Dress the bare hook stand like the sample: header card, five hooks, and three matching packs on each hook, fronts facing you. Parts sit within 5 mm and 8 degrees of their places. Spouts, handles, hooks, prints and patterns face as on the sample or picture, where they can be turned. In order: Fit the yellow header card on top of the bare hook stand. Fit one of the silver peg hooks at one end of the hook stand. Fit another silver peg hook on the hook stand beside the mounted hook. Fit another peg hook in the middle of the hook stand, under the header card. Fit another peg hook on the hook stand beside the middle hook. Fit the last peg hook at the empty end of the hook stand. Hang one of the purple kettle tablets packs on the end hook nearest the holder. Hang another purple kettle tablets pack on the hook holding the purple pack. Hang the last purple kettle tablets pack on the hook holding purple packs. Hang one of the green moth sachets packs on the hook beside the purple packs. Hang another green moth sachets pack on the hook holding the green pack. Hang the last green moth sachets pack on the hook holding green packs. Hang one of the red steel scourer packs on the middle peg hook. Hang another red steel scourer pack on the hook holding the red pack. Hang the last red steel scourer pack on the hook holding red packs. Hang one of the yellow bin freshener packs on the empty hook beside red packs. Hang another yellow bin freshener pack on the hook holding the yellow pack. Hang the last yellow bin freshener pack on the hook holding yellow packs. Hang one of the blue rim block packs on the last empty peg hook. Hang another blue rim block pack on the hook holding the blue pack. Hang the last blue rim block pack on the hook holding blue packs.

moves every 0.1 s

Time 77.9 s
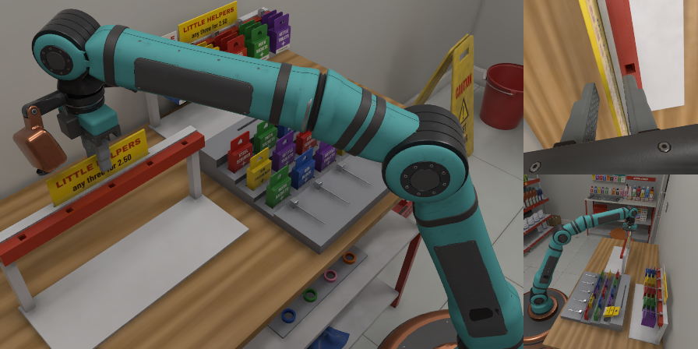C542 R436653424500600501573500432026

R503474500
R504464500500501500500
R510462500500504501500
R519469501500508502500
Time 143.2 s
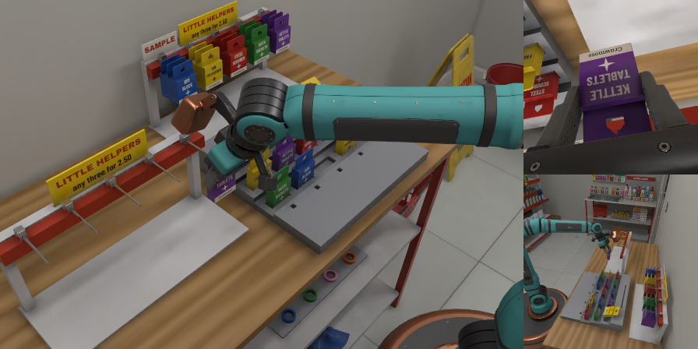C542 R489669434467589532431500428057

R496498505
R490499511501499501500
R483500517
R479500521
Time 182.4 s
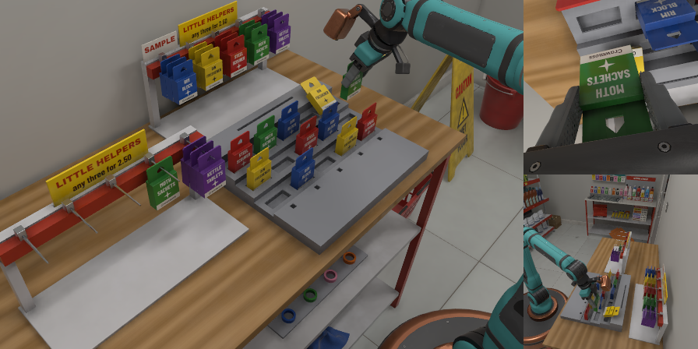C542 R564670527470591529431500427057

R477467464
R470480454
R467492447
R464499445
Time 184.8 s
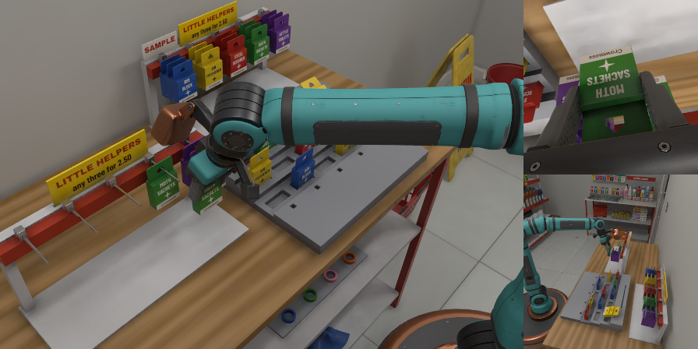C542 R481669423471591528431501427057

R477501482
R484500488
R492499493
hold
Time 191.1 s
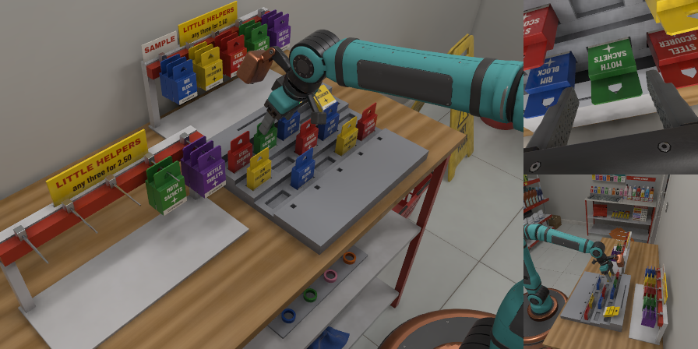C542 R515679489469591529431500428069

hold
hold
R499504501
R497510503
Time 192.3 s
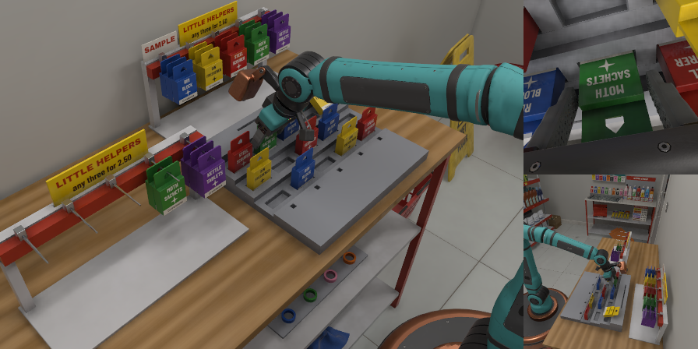C542 R511692493469591530431500428069

hold
R500499500500500501497
hold
R501499499500500500497
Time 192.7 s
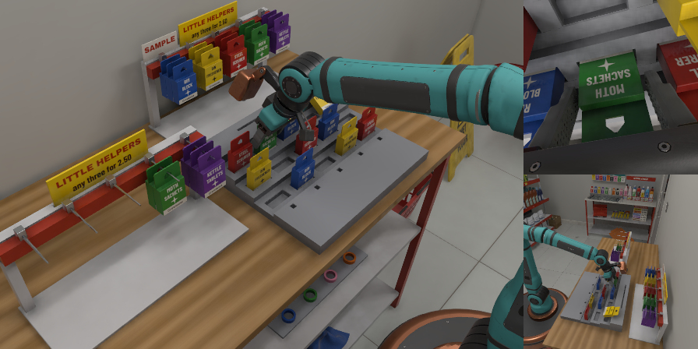C542 R511692493469590530431500428063

hold
R501498499500500500497
hold
R500498499500500500497
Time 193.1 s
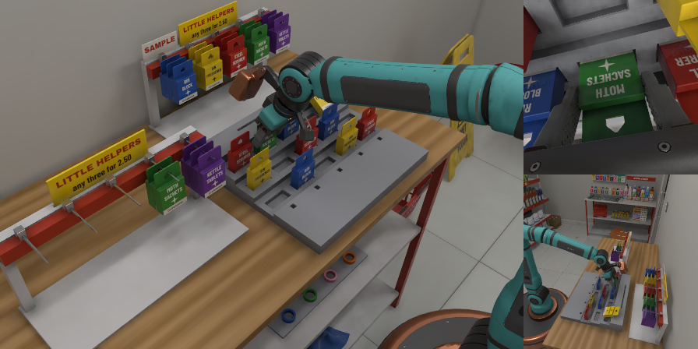C542 R511692493469590529431500428058

R500499499
R500499499500500500497
hold
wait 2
R501491499
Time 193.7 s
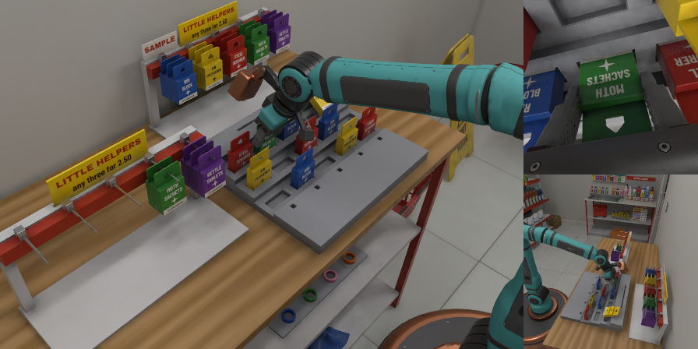C542 R511692493469590529431500428057

R501481499
R501465498
R502453495
R502448490
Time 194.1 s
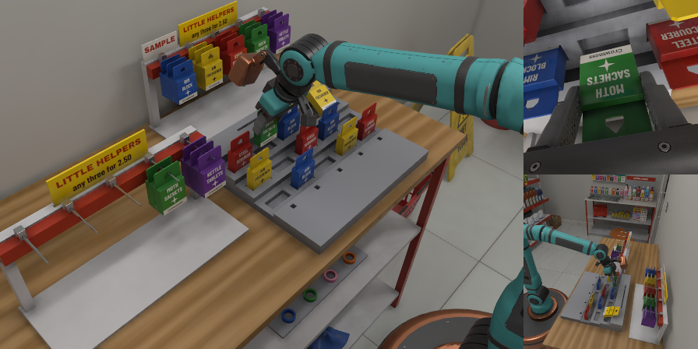C542 R511680492469590529431500428057

R504450483
R505463475
R505476466
R503489455
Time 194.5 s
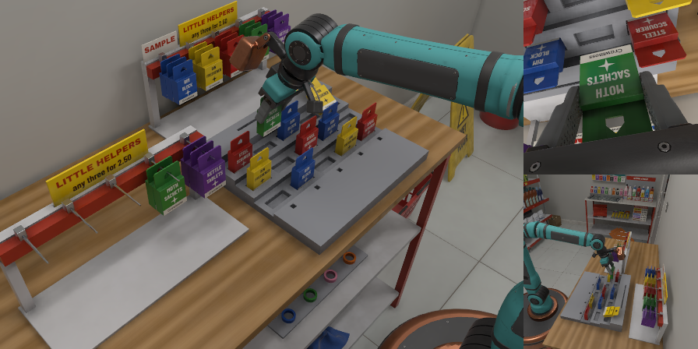C542 R512668483469590530431500428057

R500496445
R493499438
R486500436499499499500
R478501438
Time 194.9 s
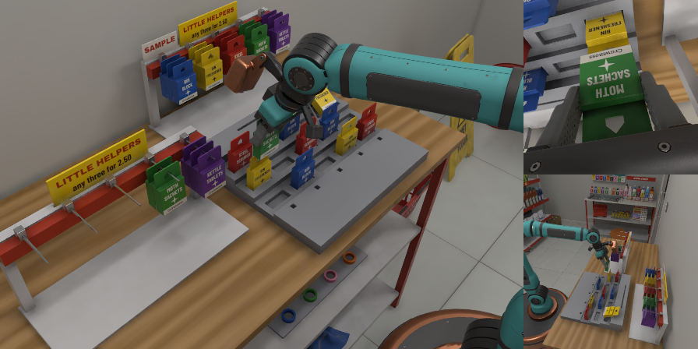C542 R510668462470591529431501427057

R472501440
R467501442499500500500
R462500444
R458500447499500500500
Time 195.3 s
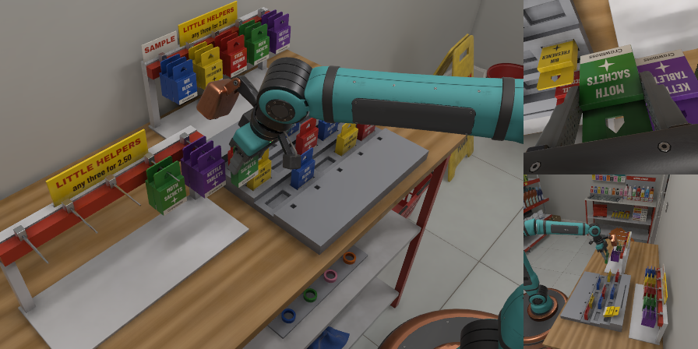C542 R498668441470591529431501427057

R455500450
R455501454
R457500458499500500500
R463500465
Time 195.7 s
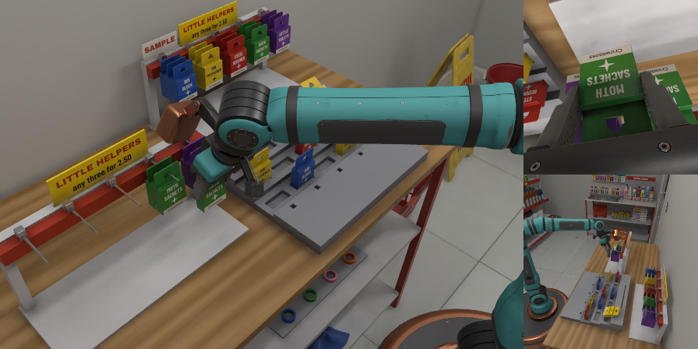C542 R482669425471591529431501428057

R469500472499500500500
R477500481
R484499487
R492499493
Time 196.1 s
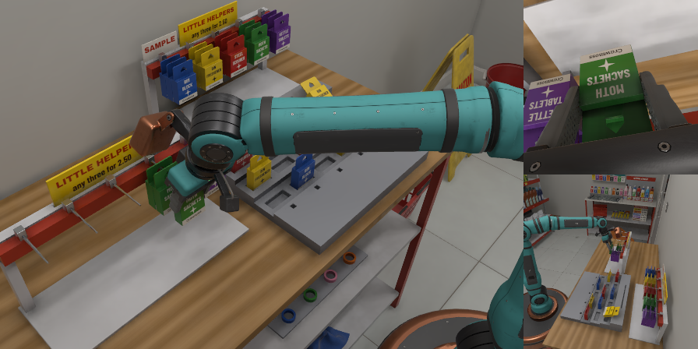C542 R474669418471591528431500428057

hold
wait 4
R501498501
R502498502
hold
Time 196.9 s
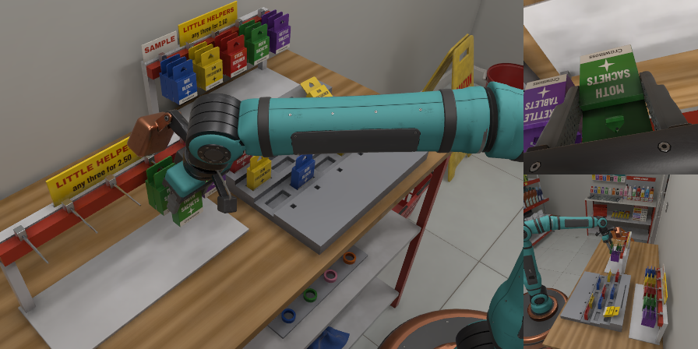C542 R474669418471591528431500427057

hold
R501499500
hold
R500499500
R497499503
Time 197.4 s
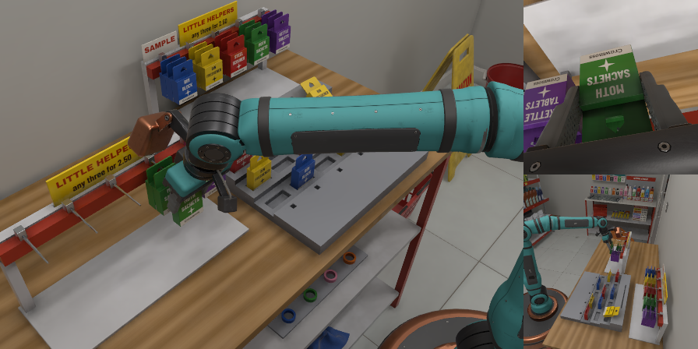C542 R474669418471591528431500427057

R494499507
R490500510
R489501511
R491502509
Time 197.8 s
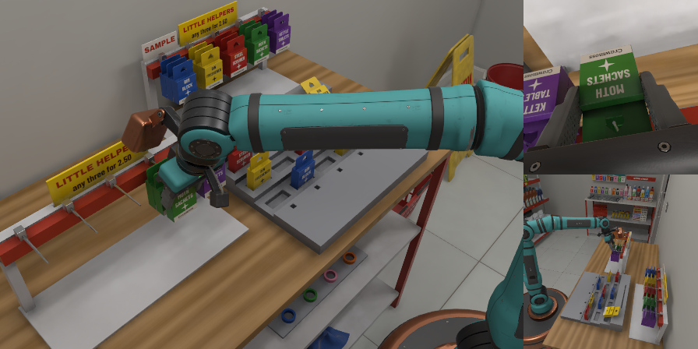C542 R470670422471592528431500428057

R494503507
hold
hold
hold
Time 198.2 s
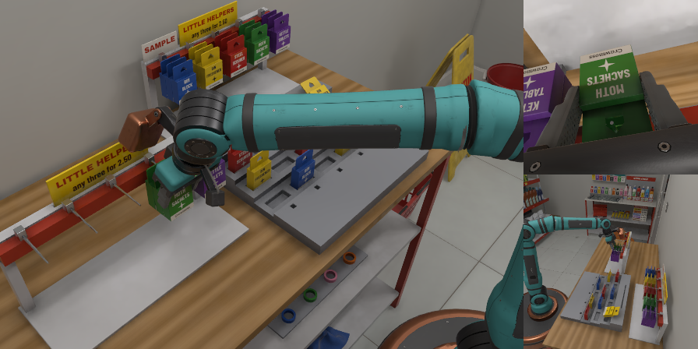C542 R469671423471591528431500428057

hold
R501499500500500500512
hold
hold
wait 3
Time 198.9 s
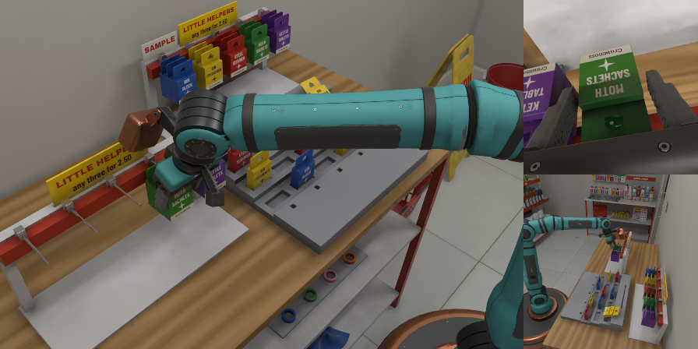C542 R469671423471591528431500428069

R503494499
R505486497
R509476494
R514466491
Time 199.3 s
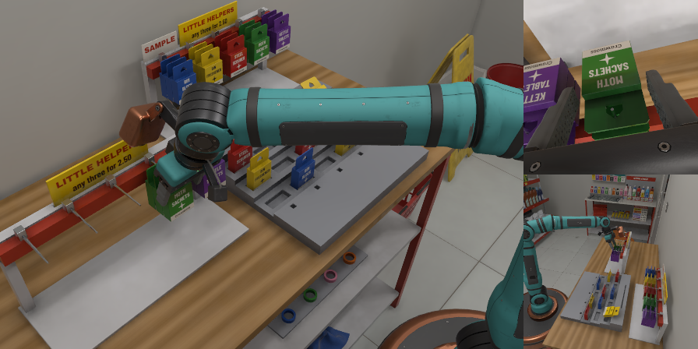C542 R471666421471591528431500428069

R520466493
R525473498
R532487507
R541498517501500501500
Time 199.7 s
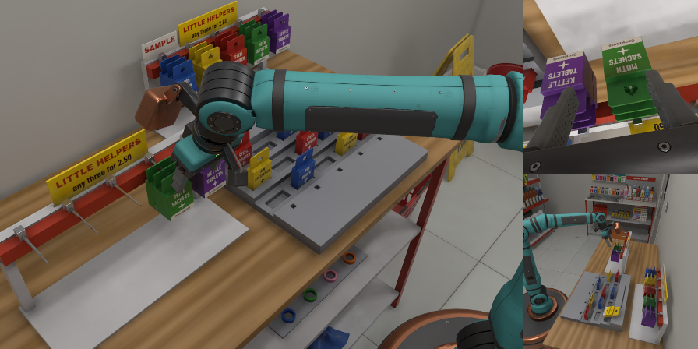C542 R480658422471591528431500427069

R549506526
R555510532
R556512536501500501500
R556513538
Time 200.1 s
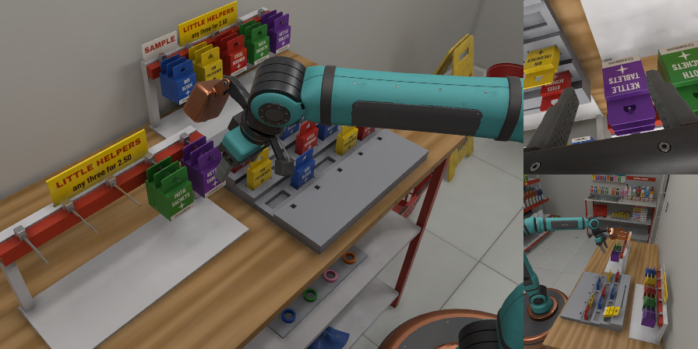C542 R498662433469591529431500427069

R556513539
R555513540501500500500
R554513541501500500500
R553513543502500501500
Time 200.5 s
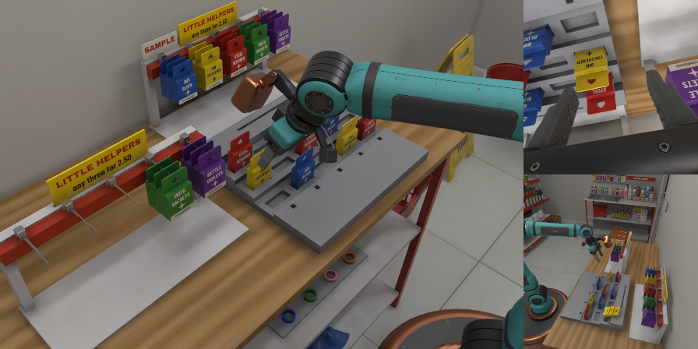C542 R517667448468590529432500427069

R553513544
R552513545
R551514546501500500500
R550513546
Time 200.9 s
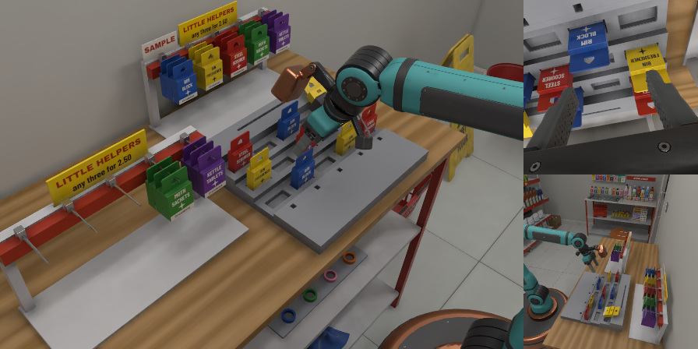C542 R535672464467590530432500427069

R550513547502500501500
R549513547
R549513548
R548513549
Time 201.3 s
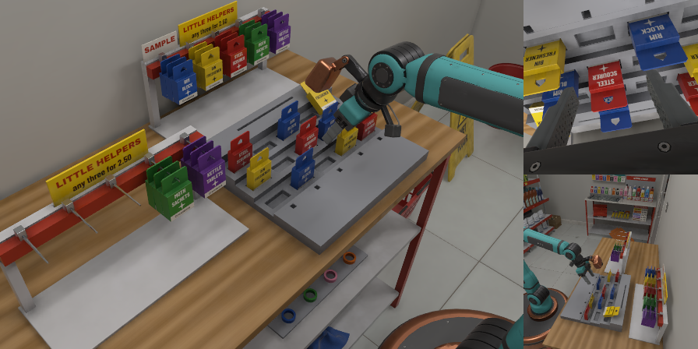C542 R552677482466589531432500427069

R548514550501500500500
R548514550
R546513549502500501500
R544512547
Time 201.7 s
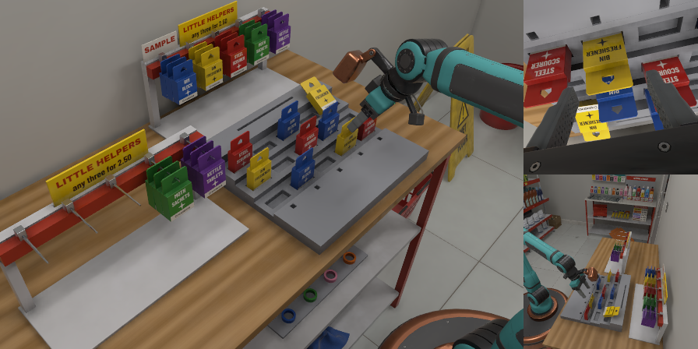C542 R568682499465588532432499426069

R540511542
R534509536
R526507528
R519504520501501500500
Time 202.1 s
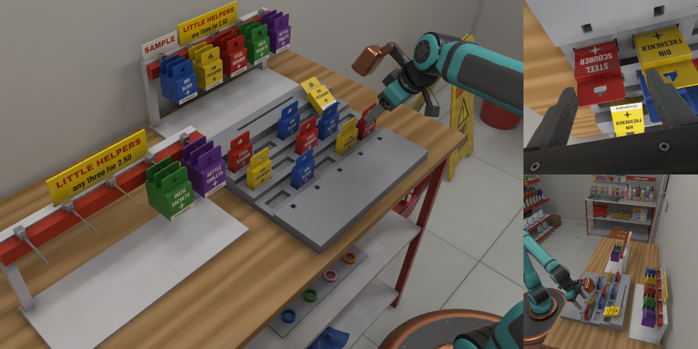C542 R579686512465588532432500426069

R512503512
R506500506
hold
hold
hold
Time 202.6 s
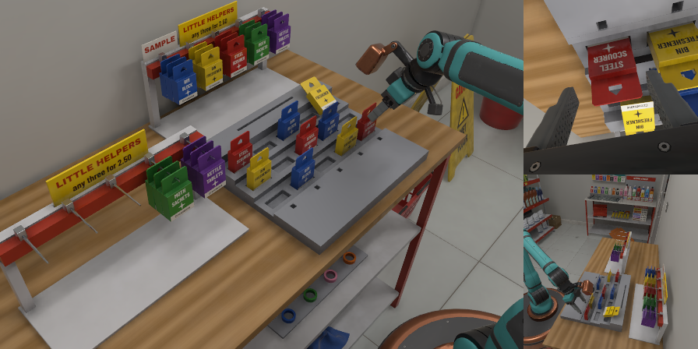C542 R581686514465588533432500427069

hold
hold
R500499498
R500499497
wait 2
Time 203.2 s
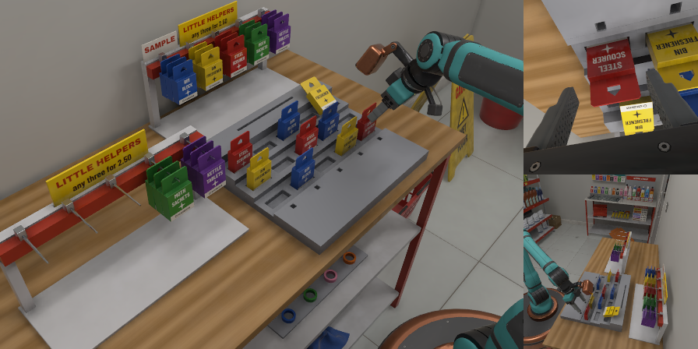C542 R581686514465588533432500427069

hold
R498504501
R496510503
R493518506
R491523508
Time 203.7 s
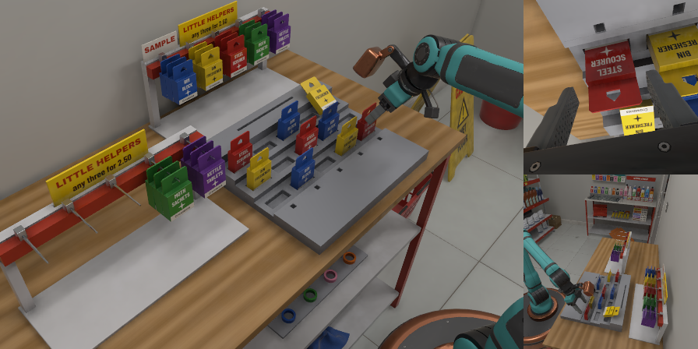C542 R580690515465588533432500427069

R491524509
R492521508
R494516506
R496511504
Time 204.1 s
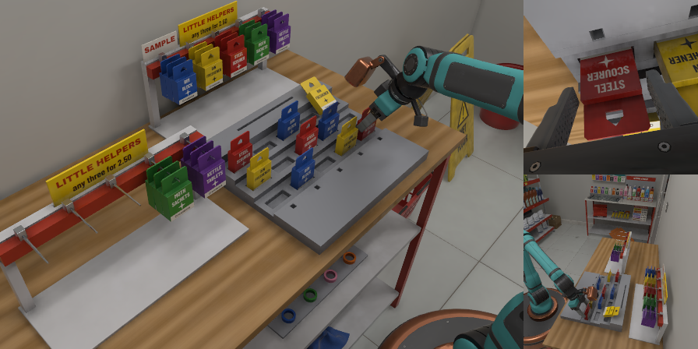C542 R576698518465588533432500427069

hold
hold
R500499499
R500499499500500501497
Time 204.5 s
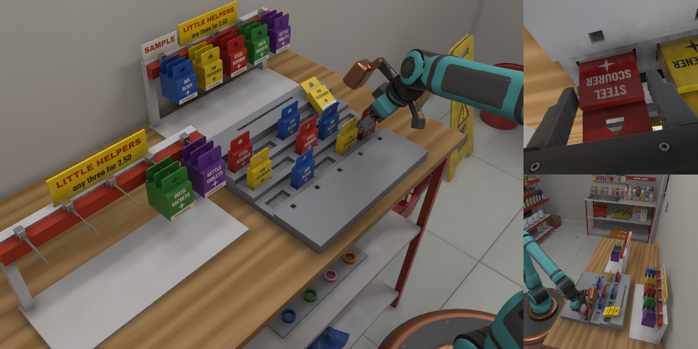C542 R576699519465588533432500427069

hold
R500499499500500500497
hold
R501498499501500500497
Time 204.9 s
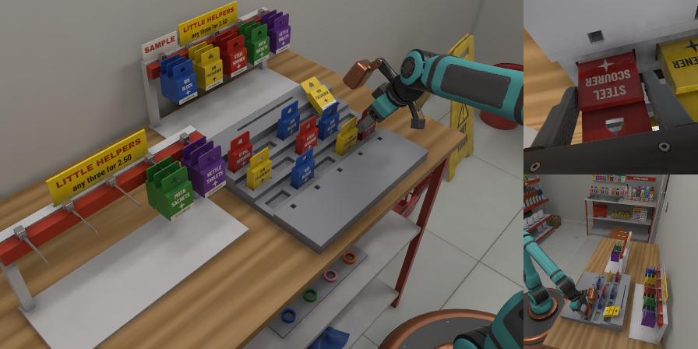C542 R576699519465588533432500427063

R501498499
R501498499500500500497
R500499499500500500500
R500499499500500500497
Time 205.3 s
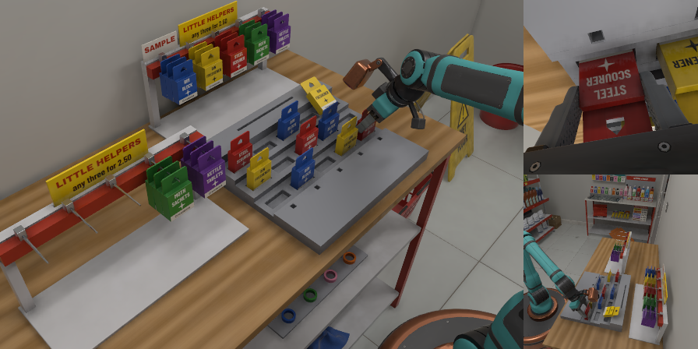C542 R576699519465587533432500427058

hold
hold
hold
R501490499
R501480499
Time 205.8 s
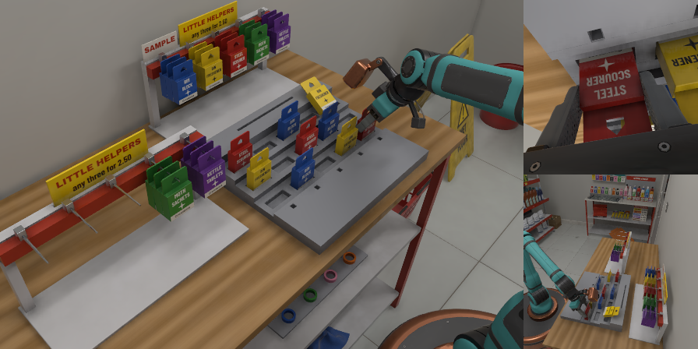C542 R576698519465587533432500427057

R500463499
R500450498
R496440494
R492439489
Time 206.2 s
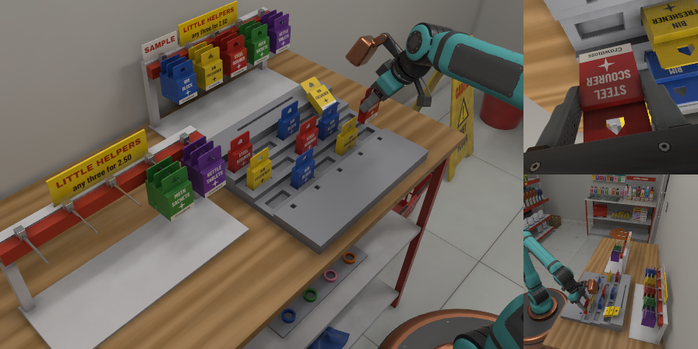C542 R575681518465587533432500427057

R484449482
R476461475
R467474466
R460482459
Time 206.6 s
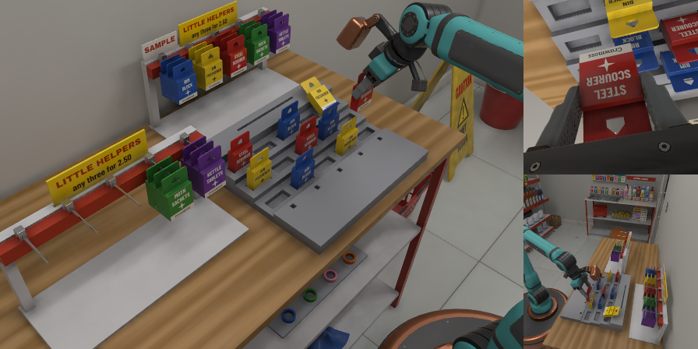C542 R566668508465588533432500427057

R455487453
R453489451
R452492450
R452493450499500500500
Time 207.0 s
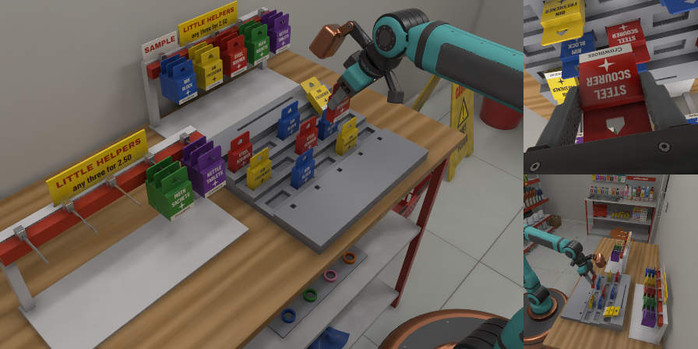C542 R549664491465588534431501427057

R452494450
R452495451
R452497451
R451498450
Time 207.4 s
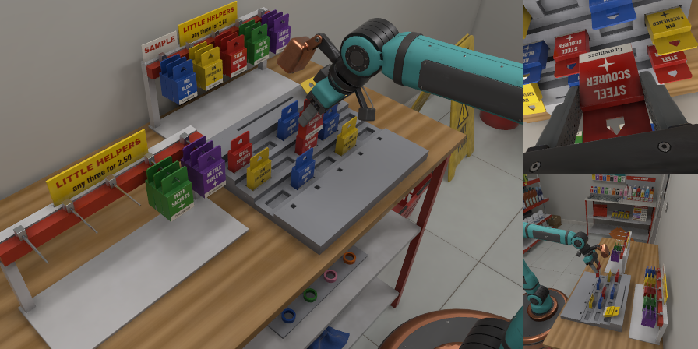C542 R532663474466588533431501427057

R451500450
R451500450
R451501450499499500500
R451502450
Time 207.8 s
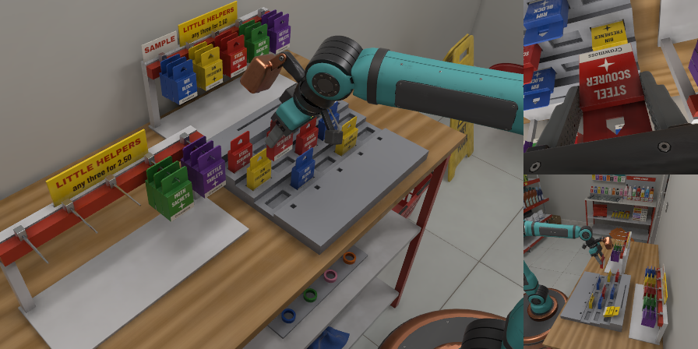C542 R515663456466588533431501427057

R451504450
R451504450
R451504450
R451505451
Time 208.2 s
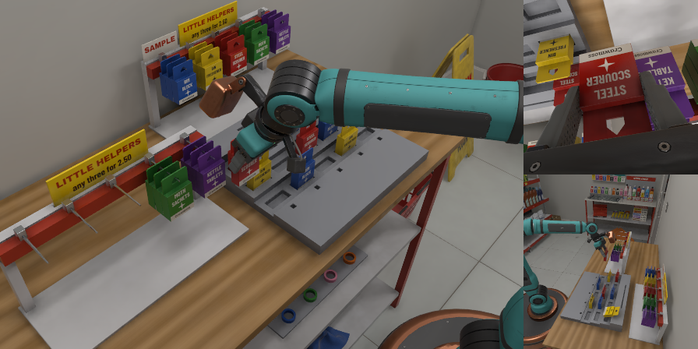C542 R498665438466588533432501427057

R451505451499500500500
R451505451
R451505451
R451505452
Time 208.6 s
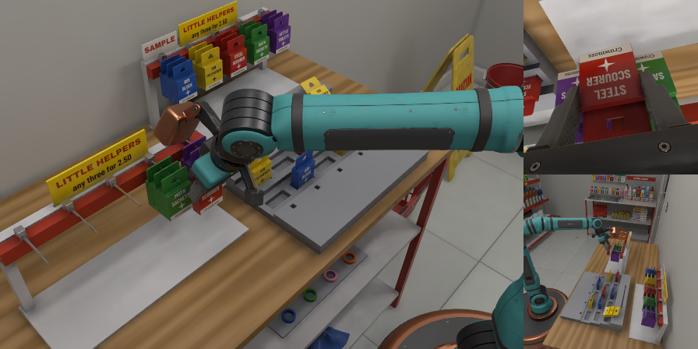C542 R481667421466588533431501427057

R452504455
R455504458
R461504465
R467503472
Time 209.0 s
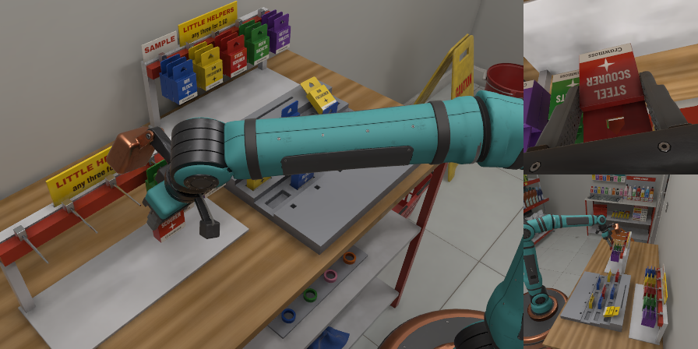C542 R465669406466588533431501427057

R475501481
R483500489
R491499495
hold
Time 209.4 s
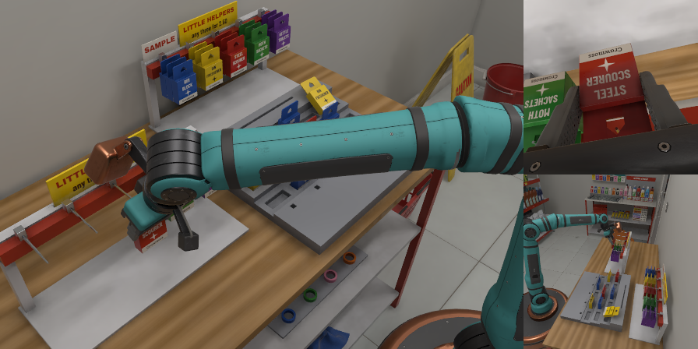C542 R459669402466588532431500427057

hold
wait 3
R502498502
R502498503
hold
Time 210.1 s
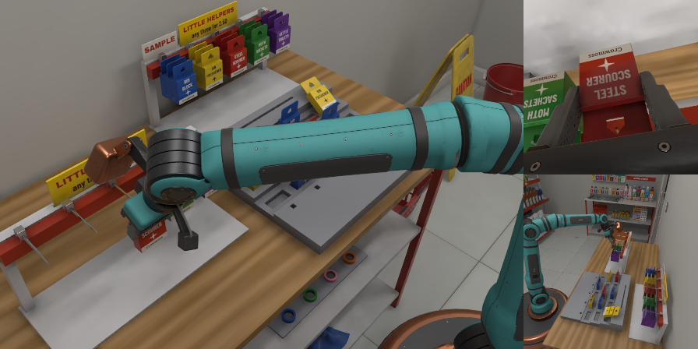C542 R459669402466588532432500427057

hold
hold
R496499505
R490499511
